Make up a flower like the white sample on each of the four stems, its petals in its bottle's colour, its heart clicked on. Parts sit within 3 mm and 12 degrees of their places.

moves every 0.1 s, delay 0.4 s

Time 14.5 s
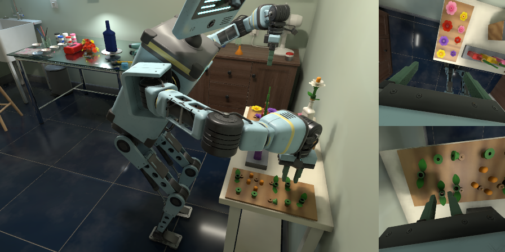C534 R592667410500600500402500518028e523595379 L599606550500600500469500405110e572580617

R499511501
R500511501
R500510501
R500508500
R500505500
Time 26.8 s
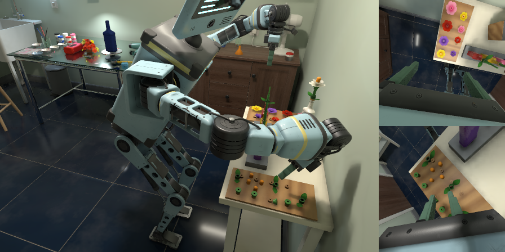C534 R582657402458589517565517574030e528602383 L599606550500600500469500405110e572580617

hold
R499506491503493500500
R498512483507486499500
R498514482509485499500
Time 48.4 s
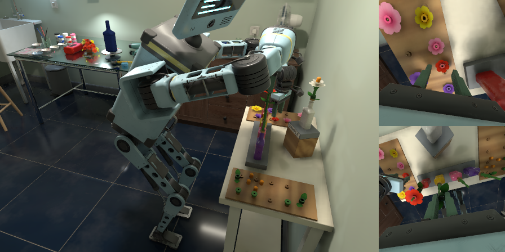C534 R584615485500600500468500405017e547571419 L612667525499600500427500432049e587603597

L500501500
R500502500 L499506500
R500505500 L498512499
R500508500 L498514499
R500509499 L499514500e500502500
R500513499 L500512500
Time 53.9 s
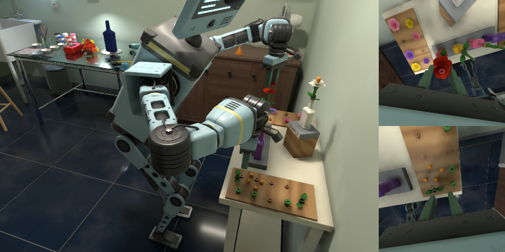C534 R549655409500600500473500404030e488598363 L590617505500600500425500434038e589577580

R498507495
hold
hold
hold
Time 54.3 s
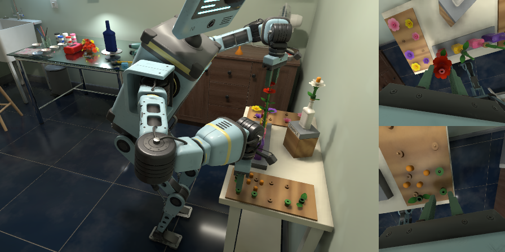C534 R546666402500600500474500403030e481602362 L590617504500600500425500434038e589577580

R500504500 L500502500
R501509500 L500505500
R501511500 L500506500
R501510500 L500506500
R500509500
R500508500
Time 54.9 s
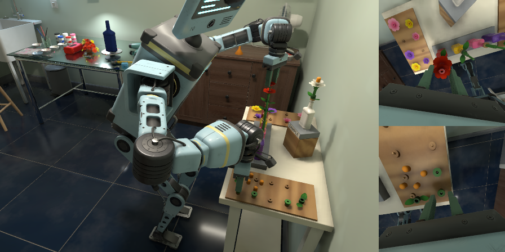C534 R546668402500600500474500403030e481603362 L590617504500600500425500434038e589577580

hold
R500501501
Re502495500
R500500500
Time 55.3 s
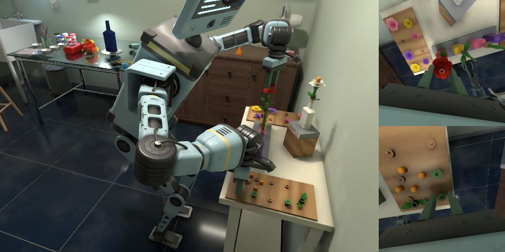C534 R546672402500600500474500403030e482604362 L590619504500600500425500434038e589578580

hold
hold
L500506500
R500500500500500500485 L500511500
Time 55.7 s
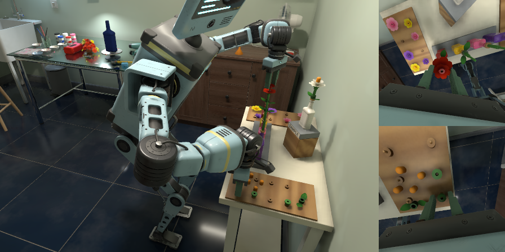C534 R546673402500600500474500403030e482603362 L590619505500600500425500434038e589578580

L501510500
L500506500500500500510
L500502500500500500509
hold
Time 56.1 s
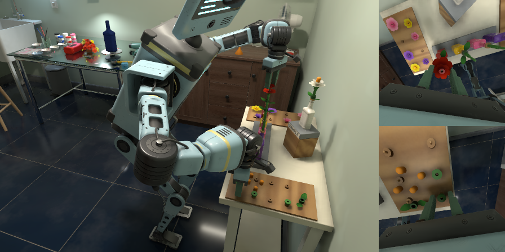C534 R546673402500600500474500403030e482603362 L590621504500600500425500434038e590579581

hold
R500499500 L500499500
R500493500 L500493500
R500484501 L500485501500499500520
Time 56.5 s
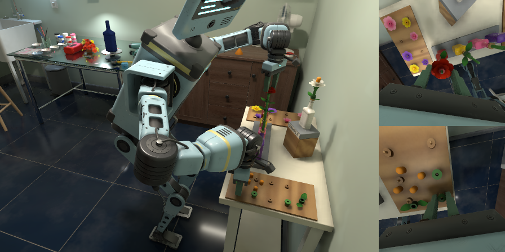C534 R546673402500600500474500403020e482603362 L590623505500600500425500434047e590580581

R502474506 L500478509500498500500
R506466512 L501476519500497500500
R510460520 L503482534500494500500e490492531
R512458525 L504493545500492500500e487499542
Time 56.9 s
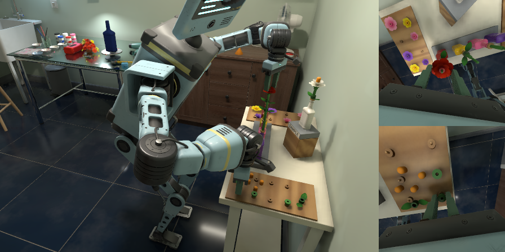C534 R546669402500600500474500403020e482602362 L590620505500600500426500433053e589579581

R513457527 L504506548500490500500e486509546
R513457527 L504519544500489500500e486516543
R513457526 L503532535500489500500e487519535
R513457527 L503541527500490500500e489522528
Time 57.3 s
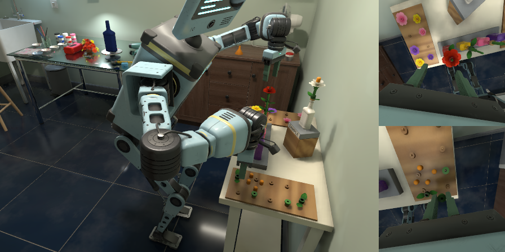C534 R549653410501600500474500403020e489597363 L591613518500600500431500427067e585576593

R513457527 L502546522501491501500e490521524
R514457528 L502547521500491500500
R515461531 L502548521500491500500
R517465535 L502546521500491500500
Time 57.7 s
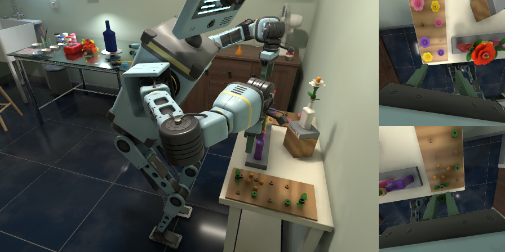C534 R555635421500600500474500403020e501589367 L592625533500600500444500417067e580584608

R519472539499500500500 L502546520500491500500
R520478542e535479532 L502546520500491500500
R521486545e534482535 L502541518500492500500
R522493546e532488535 L501533515500493499500
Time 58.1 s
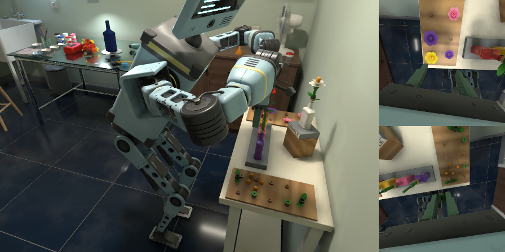C534 R561618435500600500474500403020e515579376 L592645542500600500455500411067e575594617

R523499547e532492538 L501524510500495499500
R523502547e530494540 L500516506500497500500
R523505547500500499500e528498541 L500508504
R522506545e524498541
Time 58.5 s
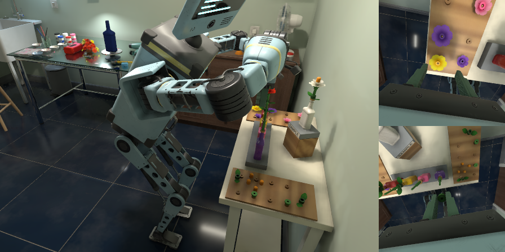C534 R569611454499600499475499403020e530572391 L593663550500600500467500406067e570601623

R520508541
R516509534
R511509524
R508507514
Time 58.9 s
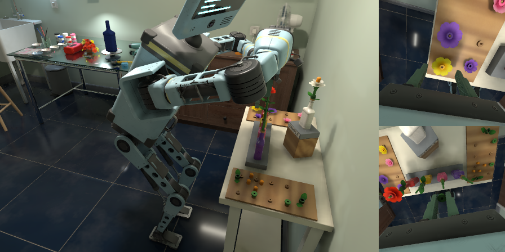C534 R579612474499600499475499403020e542570409 L593667552500600500469500405067e568602624

R504504507
hold
hold
hold
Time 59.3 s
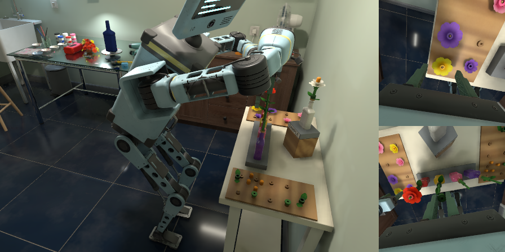C534 R584616486500600499475499403020e547572420 L593667552500600500469500405067e569602624

R500502500 L500505500
R500504500 L499510500
R500504500 L499512500
R500503499 L499512499
R500504499 L499511499
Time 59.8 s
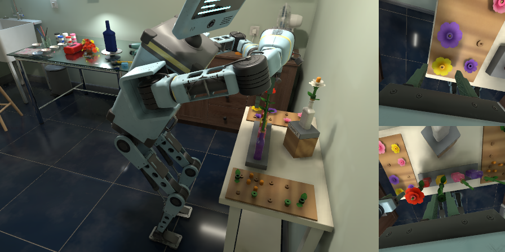C534 R584616486500600500475499403020e547572420 L593667552500600500469500405067e569602624

R500504500 L500508500
R500503500 L500505501
hold
L500500500
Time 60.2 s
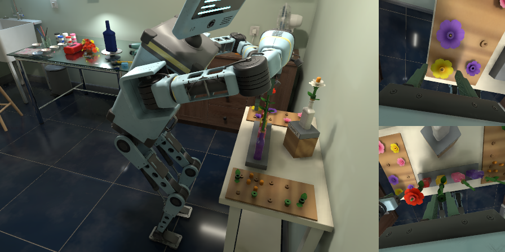C534 R584618486500600500475500403020e547573420 L593672551500600500469500405067e569604624

hold
R500501500
R500507500
R500513500 L500500500500500500485
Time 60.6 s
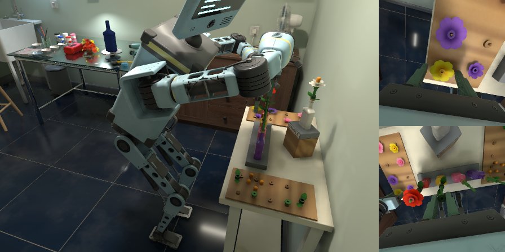C534 R584619486500600500475499403020e547573419 L593674552500600500469500405067e569604624

R500517500
R500518500
R500513500
R500507500500500500510
R500503500500500500508
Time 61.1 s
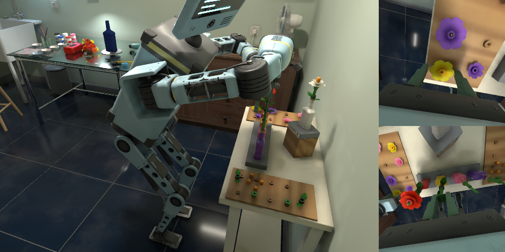C534 R584624486500600499474499403020e548576419 L593674551500600500469500405057e569604624

R500501500
hold
R500498500 L500499500
R500491500e498492501 L500492500
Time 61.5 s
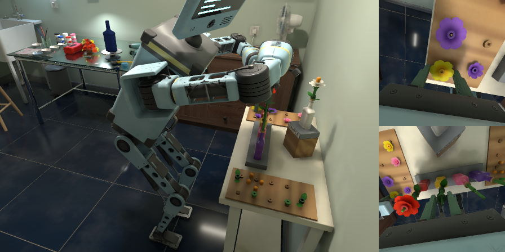C534 R584628486500600499475499403030e549578419 L593674551500600500469500405056e569604624

R500483499 L500483499
R500471497 L499472495e503488497
R501464491500498500500 L498462489e506483495
R504472474500493500500 L497455483
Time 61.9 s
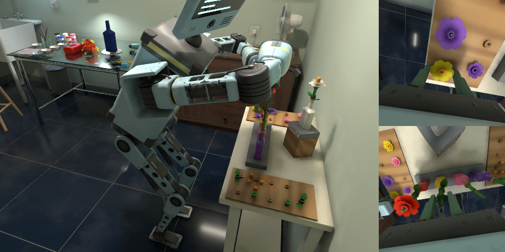C534 R584626486500600500474499403028e548577419 L593672551500600500469500405056e569604624

R506486456500487500500 L496453478
R507494446500485501500 L497451476
R507497444500485501500e484505466 L497451476
R508497446500485500500e482503468 L496451477
